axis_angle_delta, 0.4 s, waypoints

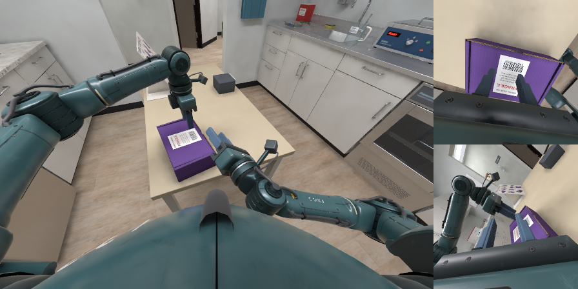R 404 1 1002, 88 47 -1, 32 -63 -70, 40. L 538 108 941, 1 -1 -100, -88 -47 0, 45. Base. Head 0 49. Camera 107 0 1298, 66 0 -75, 0 -100 0

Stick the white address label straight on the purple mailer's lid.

right position: 0.0 0.0 0.0
left position: 1.8 4.6 5.8; rotation: -0.35 0.93 0.05 0.2; gripper: 5.0
base: 0.0 0.0 0.0
head: 0.1 0.0
